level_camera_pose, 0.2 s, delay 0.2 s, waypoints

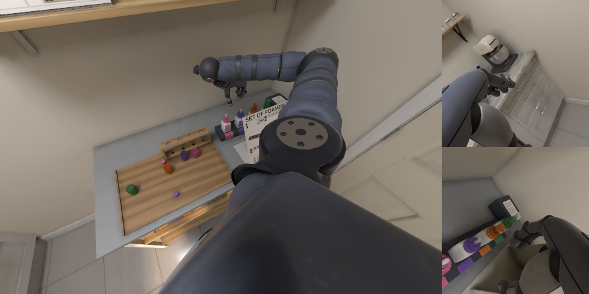R 67 424 562, 23 97 -1, 65 -15 75, 51, tips 15 14 125, 24 79 125, 7 80 126, -10 40 66, -21 39 60. L -553 318 -188, -33 94 10, 90 34 -26, 96, tips 15 12 123, 21 -106 124, 4 -106 125, -13 -107 122, -28 -104 102. Base. Head -54 55. Camera 708, 0 82 57, 100 0 0
R517606391523597499565485575051t500500500i500500500m500500500r500500500l500500500 L362580203467594510590534474096t500500500i500500500m500500500r500500500l500500500 B500500500 E500500

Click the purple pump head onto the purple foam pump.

R501606376519598502551489585050l500501499 L362580203467594509590534473096 E504499
